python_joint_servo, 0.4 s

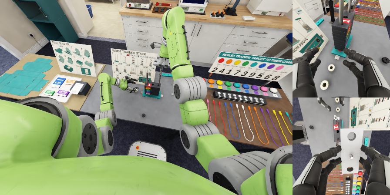R joints -20 42 58 19 114 156 133, 615 6 352, 3 4 -100, 100 1 3, 43, tips 18 -5 145, 18 54 147, -18 54 147, -18 -5 146. L joints 25 8 27 60 97 -121 42, 566 197 118, 26 -78 -57, -95 -32 0, 63, tips 18 13 146, 18 -66 147, -18 -65 147, -18 13 147. Torso joints 730. Base. Camera 102 15 800, 49 10 -87, 19 -98 0
right.servo_j([-0.354, 0.726, 1.007, 0.334, 1.993, 2.730, 2.323])
right.gripper.move(0.043)
right.move_thumb(0.018, -0.005, 0.145)
right.move_index(0.018, 0.054, 0.147)
right.move_middle(-0.018, 0.054, 0.147)
right.move_ring(-0.018, -0.005, 0.146)
left.servo_j([0.433, 0.145, 0.474, 1.040, 1.686, -2.108, 0.733])
left.gripper.move(0.063)
left.move_thumb(0.018, 0.013, 0.146)
left.move_index(0.018, -0.066, 0.147)
left.move_middle(-0.018, -0.065, 0.147)
left.move_ring(-0.018, 0.013, 0.147)
torso.move(0.730)
base.move(0.000, 0.000, 0.000)

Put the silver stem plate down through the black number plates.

right.servo_j([-0.478, 0.694, 1.074, 0.296, 1.895, 2.802, 2.369])
right.gripper.move(0.029)
right.move_thumb(0.018, 0.017, 0.133)
right.move_index(0.018, 0.007, 0.139)
right.move_middle(-0.018, 0.007, 0.139)
right.move_ring(-0.018, 0.031, 0.119)
left.servo_j([0.432, 0.148, 0.462, 1.046, 1.684, -2.104, 0.729])
left.move_thumb(0.018, 0.013, 0.147)
left.move_middle(-0.018, -0.066, 0.147)
left.move_ring(-0.018, 0.012, 0.146)
torso.move(0.732)
